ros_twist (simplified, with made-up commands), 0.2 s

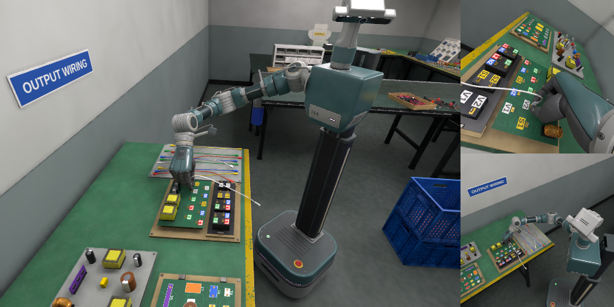R 610 -133 854, -8 17 -98, 74 67 6, 0, tips 15 36 124, 16 56 125, 7 45 63, -10 43 56, -21 41 51. Base. Camera 942 457 1425, -55 -64 -54, -78 62 5

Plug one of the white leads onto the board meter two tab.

twist: {linear: {x: -0.006, y: 0.004, z: 0.000}, angular: {x: 0.00, y: 0.00, z: 0.00}}
gripper: {position: 0.000}
thumb: {thumb_x: 0.006, thumb_y: 0.014, thumb_z: -0.011}
index: {index_x: 0.005, index_y: -0.013, index_z: -0.006}
middle: {middle_x: 0.000, middle_y: 0.000, middle_z: 0.000}
ring: {ring_x: 0.000, ring_y: 0.000, ring_z: 0.000}
little: {little_x: 0.000, little_y: 0.000, little_z: 0.000}
cmd_vel: {linear: {x: 0.000, y: 0.000}, angular: {z: 0.00}}
